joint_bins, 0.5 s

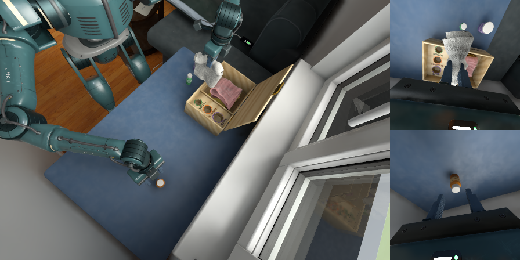R joints 79 32 -80 73 69 -76 38, 626 -188 866, 32 3 -95, -8 100 0, 51. L joints 97 54 -80 108 98 -104 68, 426 244 1001, -1 2 -100, -21 98 2, 13. Torso joints 336. Base. Camera 693 -198 1576, -15 33 -93, 64 75 17

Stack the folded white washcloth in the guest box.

130 128 123 128 130 131 129 118 129 144 115 88 111 129 68 17 129 128 128 128
